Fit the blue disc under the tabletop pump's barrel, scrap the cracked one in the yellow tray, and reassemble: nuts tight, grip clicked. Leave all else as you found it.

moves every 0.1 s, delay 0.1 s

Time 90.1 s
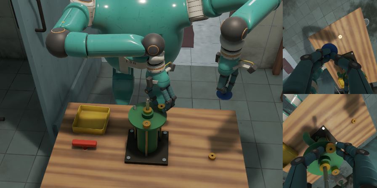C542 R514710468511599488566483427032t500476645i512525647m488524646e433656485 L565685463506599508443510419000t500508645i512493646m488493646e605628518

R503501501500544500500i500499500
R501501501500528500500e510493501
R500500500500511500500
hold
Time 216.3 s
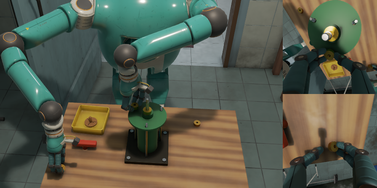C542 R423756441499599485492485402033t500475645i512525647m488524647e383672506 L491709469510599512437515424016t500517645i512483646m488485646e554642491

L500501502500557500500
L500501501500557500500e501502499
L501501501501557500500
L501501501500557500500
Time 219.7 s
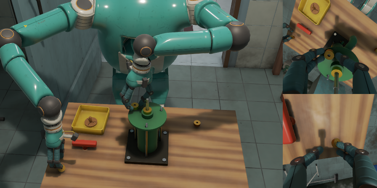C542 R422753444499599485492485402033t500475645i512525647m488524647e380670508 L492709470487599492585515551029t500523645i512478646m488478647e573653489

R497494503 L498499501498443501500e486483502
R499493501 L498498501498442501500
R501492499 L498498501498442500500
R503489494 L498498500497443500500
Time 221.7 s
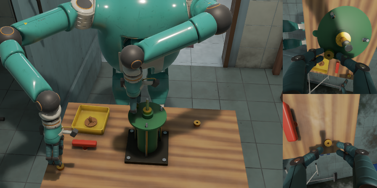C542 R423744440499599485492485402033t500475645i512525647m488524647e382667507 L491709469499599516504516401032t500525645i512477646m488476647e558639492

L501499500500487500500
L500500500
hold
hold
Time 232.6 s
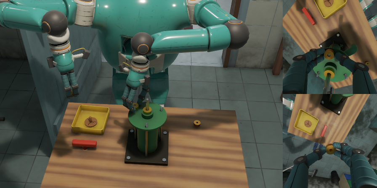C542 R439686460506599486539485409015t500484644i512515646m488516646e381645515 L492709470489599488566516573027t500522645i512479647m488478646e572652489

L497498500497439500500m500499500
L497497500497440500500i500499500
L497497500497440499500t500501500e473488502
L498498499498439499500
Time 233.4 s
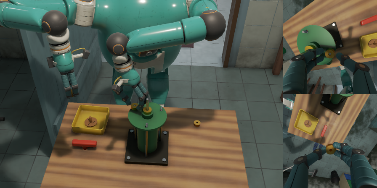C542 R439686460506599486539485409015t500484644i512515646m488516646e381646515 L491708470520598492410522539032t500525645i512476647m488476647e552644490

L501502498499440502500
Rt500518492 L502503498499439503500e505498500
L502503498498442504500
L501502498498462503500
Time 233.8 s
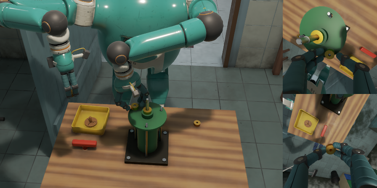C542 R439686460506599486539485409015t500484644i512515646m488516646e381646515 L491709470516598509413518454032t500525645i512476647m488476647e551644490

L501501500499486501500
hold
hold
Lt500497500i500503500m500503500
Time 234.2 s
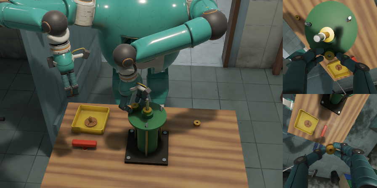C542 R439686460506599486539485409015t500483644i512515646m488516646e380646515 L491710469510599511433515428032t500525645i512476647m488476647e554643490

L500501500t500495500i500505500m500505500
L499501500500501500500i500505500
L499502500t500495500i500505500m500505500
L500501500500503500500t500496499i500503499m500503499
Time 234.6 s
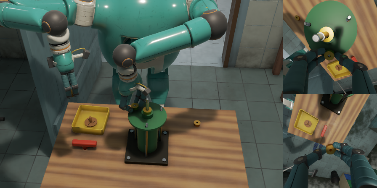C542 R439686460506599486539485409015t500483644i512515646m488516646e380646515 L491710469510599511432515428023t500521645i512481647m488481647e554643490

L500501500500509500500t500484494i500512496m500512496
L500501501500528500500t500474487i500521491m500521491
L499501502500548500500t500474486i500521491m500521491
L499501503500558500500t500479490i500516494m500517494
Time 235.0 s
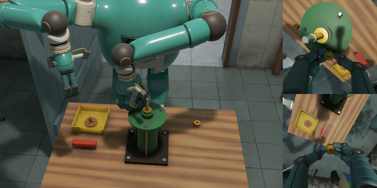C542 R439686460506599486539485409015t500483644i512515646m488516646e380646515 L491710469513599508414515451015t500516644i512484646m488484646e553644490

L500500503500560500500t500484493i500513495m500513495e503500500
L501500503500560500500t500482492i500515494m500515494
L501500503500560499500t500480491i500516494m500517494
L502500502500561499500t500478489i500518493m500518493
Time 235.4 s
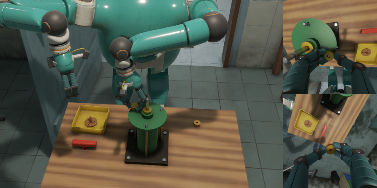C542 R439686460506599486539485409015t500483644i512515646m488516646e381646515 L491710470514599494407515534015t500516644i512484646m488484646e555645490

L502500502501561500500t500478490i500517493
L503500501501560500500t500479490m500517493e520503500
L503500501500560500500t500480491i500516494
L503500501500560500500i500515494m500516494
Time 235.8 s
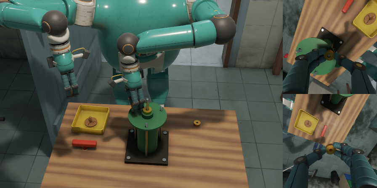C542 R439686460506599486539484409015t500483644i512515646m488516646e380646515 L491710471505599485469516594015t500516644i512484646m488484646e561647489

L503500500501560500500
L503501499500560500500t500481492m500515494
L503500499500560500500t500482492
L502501498500559500500i500514495e513510500
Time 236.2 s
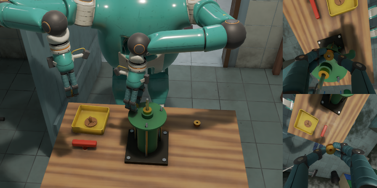C542 R439686460506599486539484409015t500483644i512515646m488516646e380645515 L492710471492599487553516583015t500516644i512484646m488484646e570652489

L502501498500556500500t500483493
L501501498500537500500
hold
Li500514495m500514495
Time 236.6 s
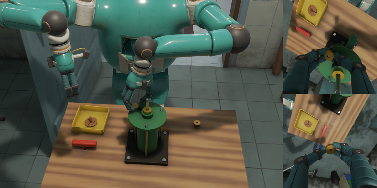C542 R439686460506599486539485409015t500483644i512515646m488516646e381646515 L492710470485599495593516534016t500516644i512484646m488484646e574656489

L500501500500500500500t500484493i500513495
hold
Lt500487495i500510496m500511496
L500500500t500495499i500504499m500504499
L500499500t500501500i500499500m500499500
Lt500502500i500498500m500498500
L500499499500499500500t500503500i500497500m500497500
L500498500500497500500t500504500i500496500m500496500
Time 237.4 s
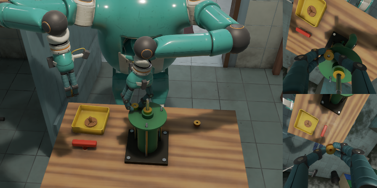C542 R439686460506599486539485409015t500483644i512515646m488516646e381646515 L492710470486599495593515534020t500519645i512482647m488481647e574656489

L500499500500493500500t500505500i500495500m500495500
L500499501500476500500i500496500
L499499501499457500500m500498500
L498499502499447501500t500501501i500499500e492485502
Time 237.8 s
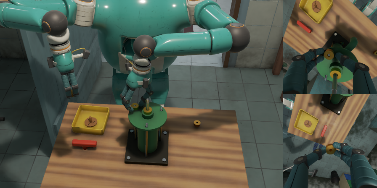C542 R439686460506599486539485409015t500483644i512515646m488516646e381646515 L492709470487599491581515556030t500524645i512477647m488477647e573655489

L498499502499444501500
L498498502498444501500
L497498501497444500500
L497498500497445500500
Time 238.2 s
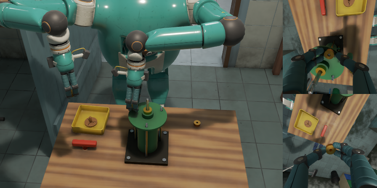C542 R439686460506599486539485409015t500483644i512515646m488516646e381646515 L492709471496598483525518595031t500524646i512476647m488476647e568649489

L498498500497444500500t500501500e474489501
L498498499498444499500
L498498498498444499500
L498501498499445500500e478497501
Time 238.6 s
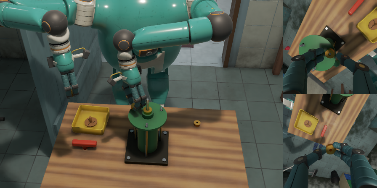C542 R439686460506599486539485409015t500483644i512515646m488516646e381645515 L491708470514598483440522577032t500525646i512476647m488476647e558645490

L498501498500445501500
L500503498501445504500
L501505497501447506500
L501504498500465505500e505502499
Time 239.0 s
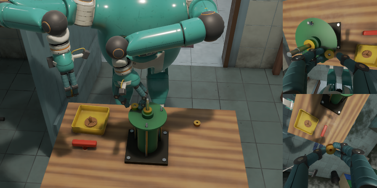C542 R439686460506599486539485409015t500483644i512515646m488516646e381645515 L491709470518598498402518509032t500525646i512476647m488476647e552645490

L500502499500486502500e502497501
hold
hold
Lt500496500i500503500m500503500
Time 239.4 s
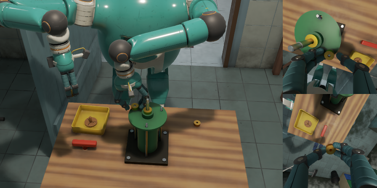C542 R439686460506599486539484409015t500483644i512515646m488516646e381645515 L491710470515599502402516488032t500525646i512476647m488476647e553645490

L500501500500501500500t500494500i500505500m500505500
Lt500494500i500505500m500505500
L500501501500502500500t500495500i500505500m500505500
L500502500500503500500t500496498i500503499m500503499
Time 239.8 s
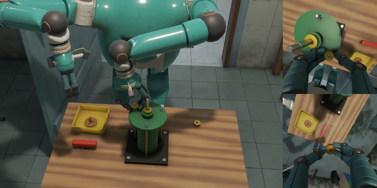C542 R439686460506599486539485409015t500483644i512515646m488516646e380645515 L491710470515599502402516489022t500520646i512481647m488480647e553645490

L500502500500507500500t500488495i500508497m500509497
L500501501500524500500t500482492i500513495m500514495
L501500502500542500500m500514495
L501500502500550500500t500483493i500513496m500515495
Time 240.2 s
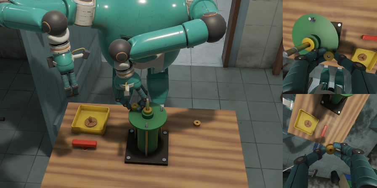C542 R439686460506599486539485409015t500483644i512515646m488516646e380645515 L491710470515599498402516514017t500517644i512484646m488482646e553645490

L502500502500552500500t500482492i500513495m500515494
L502500502500552500500t500483493i500511496m500514495
L502500501500552500500t500484493m500513495e516502500
L502500501500552500500t500482492i500513495m500514495
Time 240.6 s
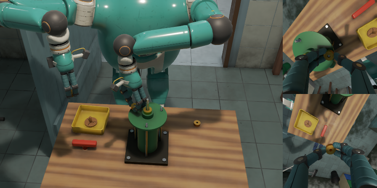C542 R439686460506599486539485409015t500483644i512515646m488516646e380645515 L491710470511599489432516571016t500517645i512484646m488483646e558647489

L503500500500552500500t500480491i500514494m500516494
L503500500501552500500
L502500500500552500500
L503500499500552500500
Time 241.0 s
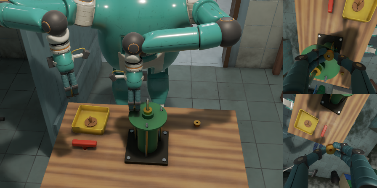C542 R439686460506599486539485409015t500483644i512515646m488516646e380646515 L491710471498599485510515598016t500517645i512485645m488482646e566650489

L505501497499549499500i500509496m500519492e514506501
L508501496499536498500t500481491i500505498m500518493
L509500493499522498500t500482492i500501501m500518494
L510500491499514498500t500484493i500500501m500517494
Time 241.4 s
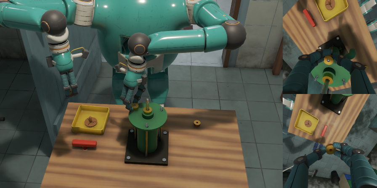C542 R439686461506599486539484409015t500483644i512515646m488516646e380646515 L490711473489599489562516577010t500515644i512496641m488480647e571653489

L510500490498512498500t500503502i500488506m500505500
L510500489498511498500i500488505
L511500489498507498500t500504501m500506499
hold
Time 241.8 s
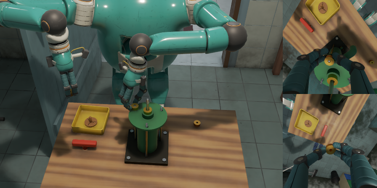C542 R439686461506599486539484409015t500483644i512515646m488516646e380646515 L489710473486599492577516562015t500515645i512487646m488481648e572654489

Lt500504501m500506499
L502501498500500500500t500504501m500506498
Lm500507498
hold
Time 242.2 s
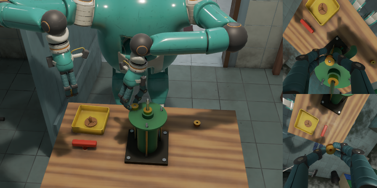C542 R439686460506599486539484409015t500483644i512515646m488516646e380646515 L489710473485599493577517562017t500517646i512484647m488482647e572655489

Rt500517493i500484493m500482493
Lm500507498
hold
Ri500486494m500484493
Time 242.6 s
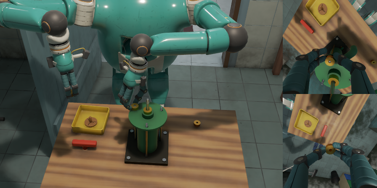C542 R439686460506599486539484409015t500483645i512514645m488516646e381646515 L489710473485599492578517561017t500517646i512484647m488483647e572655489

hold
Rt500517493i500487495m500485494 Lm500507497
hold
Ri500488495m500486494
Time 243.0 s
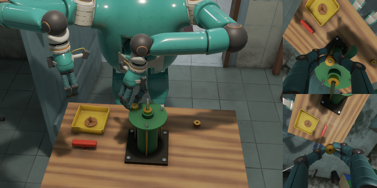C542 R439686460506599486539484409015t500482645i512514645m488515646e381646515 L489710473485599492578517561017t500518646i512484647m488484647e572655489

Lt500501500
hold
hold
hold
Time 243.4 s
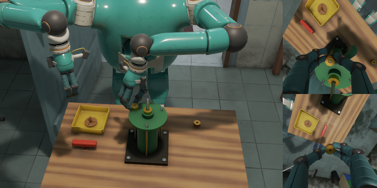C542 R439686460506599486539484409015t500482645i512514645m488516646e380646515 L489710473485599492578517561017t500518646i512484647m488484647e572655489

Lt500499500
hold
hold
hold
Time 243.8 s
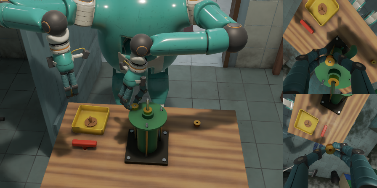C542 R439686460506599486539484409015t500482645i512514645m488516646e380646515 L489710473485599492578517561017t500518646i512484647m488484647e572655489

hold
Lt500499500
hold
hold
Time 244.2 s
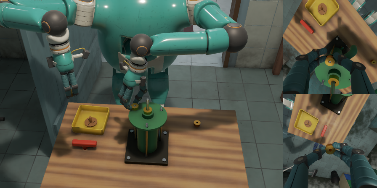C542 R439686460506599486539484409015t500482645i512514645m488516646e380646515 L489710473485599492578517561017t500518646i512484647m488484647e572655489

hold
hold
Lm500508497
hold
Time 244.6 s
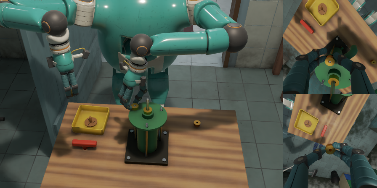C542 R439686460506599486539484409015t500482645i512514645m488516646e381646515 L489710473485599492578517561017t500517646i512484647m488483647e572655489

Lt500499499
Ri500489496
Lt500498499
hold
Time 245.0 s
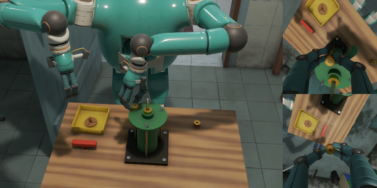C542 R439686460506599486539485409015t500482645i512514645m488516646e380646515 L489710473485599492578517561017t500518645i512484647m488483647e572655489

Lm500509497
hold
hold
hold
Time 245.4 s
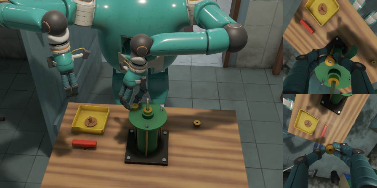C542 R439686460506599486539484409015t500482645i512514645m488516646e381646515 L489710473485599492578517561017t500518645i512484647m488483647e572655489

L501500500500500500500
hold
Lt500497500m500509497
Lm500509497
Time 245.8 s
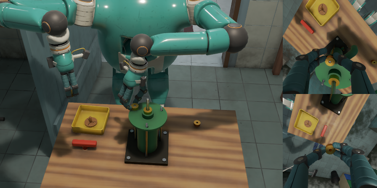C542 R439686460506599486539485409015t500482645i512514645m488516646e381646515 L489710473484598492578517561016t500517645i512484647m488484647e572655488

hold
L500500500500500500500
Lt500499499m500509497
hold
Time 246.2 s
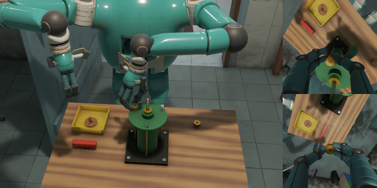C542 R439686460506599486539485409015t500482645i512514645m488516646e381646515 L489710473484598492578517560014t500516646i512484647m488485646e572655488

hold
Lt500506500i500494500m500501498
Lt500510499i500491500m500497498
Lt500511499m500495498
Lt500509500m500495499
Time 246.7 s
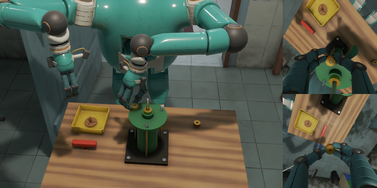C542 R439686460506599486539485409015t500482645i512514645m488516646e381646515 L489710473484598492578517560022t500521645i512480647m488484646e572655488

Lm500495500
Lt500502501m500495502
Lt500499501
Lt500498500
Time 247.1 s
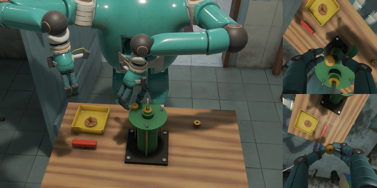C542 R439686460506599486539485409015t500482645i512514645m488516646e381646515 L489710473484598492578517560035t500529645i512476647m488478645e572655489

L501495500500499499500t500497500
L502482499
L503466499501495499500t500498500
L504453500503486499500
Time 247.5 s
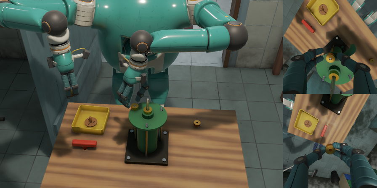C542 R439686460506599486539485409015t500482645i512514645m488516646e381646515 L489707473485599492577516561034t500526645i512476647m488476646e572653489

R505500501500498500500 L509449502504474499500
R517499502500494500500 L523457507506461498500e511470513
R531499503500490501500 L540473511507452497500e525475516
R543499504501486501500 L553496514507449497500e539486518
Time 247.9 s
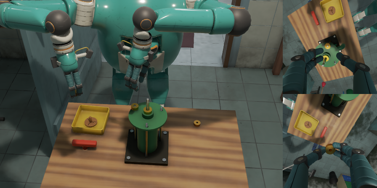C542 R444686461507599486544485412015t500482645i512514645m488516646e382645514 L497686475491599494542509590033t500525645i512476647m488476646e573642493

R552499505501483500500 L558516516505450496500e545496519
R558499506501481500500 L556530516504450496500e544503519
R561499506500480500500 L552538515503450496500e540508518
R563499506500479500500 L548545513502451495500e535512516
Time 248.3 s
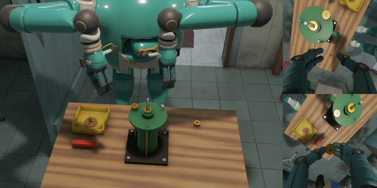C542 R467686463509599490565486426015t500482645i512514645m488516646e394644503 L520694481499600497470502595033t500525645i512476647m488476646e591639501

R563499506500479500500 L543549512501451495500e529513514
R563499507500479499500 L539552511500451495500e524516511
R562499506500479499500t500517492i500490497m500487495 L536553511499451494500e520517508
R559502506500480499500 L534554511498452494500e517520506
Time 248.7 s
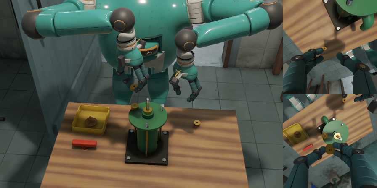C542 R494685466512599493585486450015t500482645i512515645m488516646e415643492 L539715486507600501415506552033t500525645i512476647m488476646e604645507

R550505505499482499500 L530549509497457495500e513519505
R531513503499486499500 L522538506497468496500e509514503
R515520502499490499500i500488496m500485495e511525491 L515527504497476496500
R506523500500493499500e508548487 L511523503498482497500e500505499
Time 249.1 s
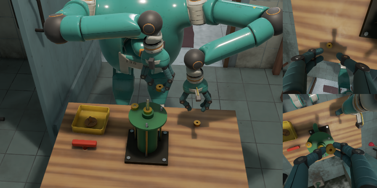C542 R512688467514599496594486470015t500483644i512515646m488516646e433644488 L550733490512599503401512503033t500525645i512476647m488476646e610652509

R503523499500496499500e505543490 L507523502499490499500e502512499
R501518499e500523496 L504519501e502512499
Rt500516493m500486494 L501510501
R500502501t500515494i500489496
